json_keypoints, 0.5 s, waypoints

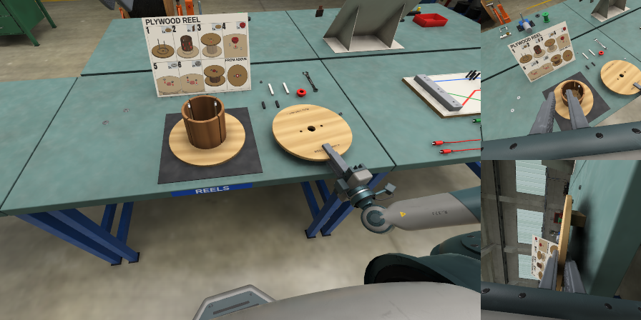R 507 -419 901, 100 5 0, 0 0 -100, 12. L 609 68 1327, 56 -34 -76, -50 -86 1, 24. Base. Camera 127 -21 1449, 59 -16 -79, -26 -97 0
{"right": {"points": [387.0, -424.6, 901.8, 506.9, -418.8, 917.4, 506.8, -418.8, 885.5]}, "left": {"points": [541.6, 108.3, 1417.8, 598.0, 49.1, 1327.3, 620.1, 87.0, 1326.9]}, "base": [0.0, 0.0, 0.000]}

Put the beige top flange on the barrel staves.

{"right": {"points": [387.0, -425.0, 931.9, 506.9, -418.8, 941.5, 506.8, -418.9, 921.5]}, "left": {"points": [540.7, 108.5, 1417.9, 597.3, 49.3, 1327.5, 619.5, 87.2, 1327.3]}, "base": [0.2, 0.1, 0.000]}
